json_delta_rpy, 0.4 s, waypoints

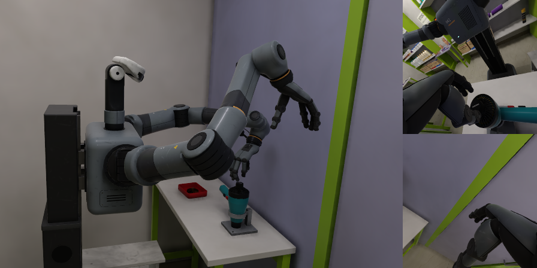R 540 -276 524, 0 0 -100, 100 0 0, 96, tips 17 -13 122, 29 106 123, 6 107 125, -18 107 121. L 559 90 237, 1 0 -100, 84 54 0, 45, tips 18 -16 123, 26 -77 125, 6 -79 124, -13 -41 63. Base. Camera -51 -1192 717, 31 92 -22, 95 -31 6

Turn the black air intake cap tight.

{"right": {"position": {"x": 0.3, "y": 0.1, "z": -0.3}, "thumb": {"thumb_x": 0.0, "thumb_y": 0.1, "thumb_z": 0.0}}, "left": {"position": {"x": -31.6, "y": -0.3, "z": 60.0}, "rotation": {"roll": 0.1, "pitch": 0.1, "yaw": 0.0}, "thumb": {"thumb_x": -1.0, "thumb_y": 0.0, "thumb_z": 0.0}, "index": {"index_x": 0.3, "index_y": -0.1, "index_z": 0.0}, "middle": {"middle_x": 0.0, "middle_y": 1.3, "middle_z": 0.5}, "ring": {"ring_x": -0.1, "ring_y": 0.5, "ring_z": 3.5}}, "base": {"forward": -0.3, "left": 0.0, "turn_left": -0.1}}
